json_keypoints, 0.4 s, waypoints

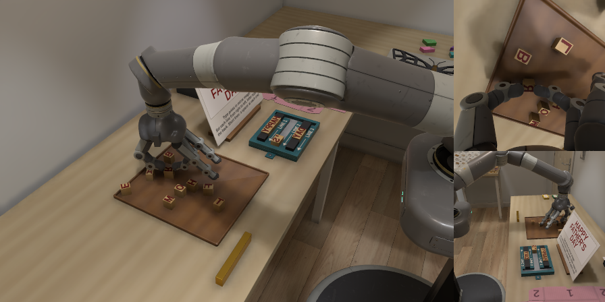R 703 61 31, -4 -1 -100, -96 -29 4, 16, tips 0 -22 158, 30 120 161, 0 18 160, -30 119 162. Camera 294 713 697, 28 -73 -63, -93 -36 0
{"arm": {"points": [707.5, 62.3, 150.5, 720.6, 66.6, 29.9, 685.7, 56.0, 31.3], "thumb": [0.0, -22.2, 157.9], "index": [30.3, 120.1, 161.0], "middle": [0.0, 17.6, 159.8], "ring": [-30.3, 118.9, 162.2]}}

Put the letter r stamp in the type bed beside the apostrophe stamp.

{"arm": {"points": [706.9, 61.8, 162.5, 712.7, 63.9, 42.2, 692.2, 57.7, 43.0], "thumb": [0.0, -19.3, 156.5], "index": [30.3, 112.6, 166.9], "middle": [0.0, 14.3, 158.3], "ring": [-30.3, 111.8, 167.6]}}
